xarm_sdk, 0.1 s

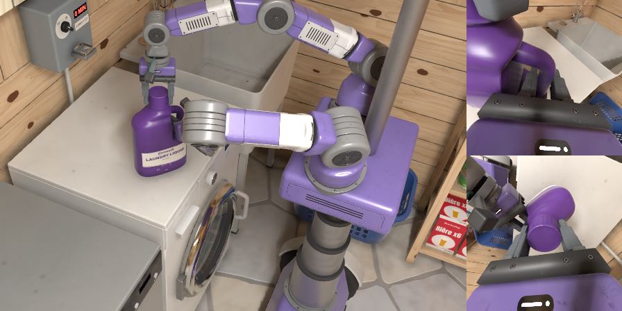R 555 89 264, 0 0 -100, 90 44 0, 57. L 523 29 155, 71 -59 -39, -64 -77 0, 28. Camera -48 1140 1206, 24 -68 -69, -92 -39 7
right.set_servo_cartesian([555.2, 89.4, 264.0, 179.7, -0.1, 116.4])
right.set_gripper_position(519)
left.set_servo_cartesian([522.6, 29.1, 155.4, 179.8, -67.2, -39.8])
left.set_gripper_position(257)

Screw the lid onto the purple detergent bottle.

right.set_servo_cartesian([556.9, 88.4, 256.0, 179.7, -0.1, 93.4])
right.set_gripper_position(432)
left.set_servo_cartesian([522.3, 27.6, 154.9, 179.4, -67.1, -39.6])
left.set_gripper_position(0)
